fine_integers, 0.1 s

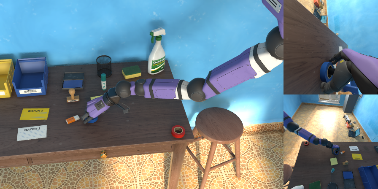R 256 659 780, 47 31 -82, -55 84 0, 68, tips 15 5 123, 24 88 123, 6 89 123, -8 29 69, -18 30 61. Base. Camera -820 614 1873, 73 -13 -67, -15 -99 3
25587,65949,77980,-7317,24487,2229,6838,1478,517,12261,2419,8835,12299,614,8876,12300,-816,2908,6877,-1751,2994,6056,0,0,0

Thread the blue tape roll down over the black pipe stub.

25586,65948,77978,-7317,24487,2228,6910,1493,532,12261,2413,8863,12304,609,8948,12299,-851,3001,7149,-1749,3161,6697,-24,0,0
